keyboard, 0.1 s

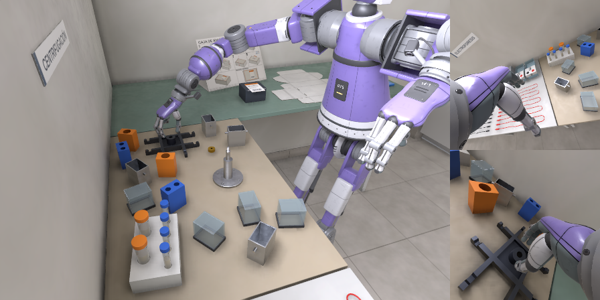R -226 590 997, 0 100 0, -84 0 -54, 48, tips 15 15 124, 24 78 126, 7 78 125, -10 40 66. L 302 300 439, 0 100 0, 84 0 54, 96, tips 15 12 123, 21 -106 124, 4 -106 125, -13 -107 122. Base. Camera 657, 0 56 83, 100 0 0

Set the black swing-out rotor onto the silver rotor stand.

-
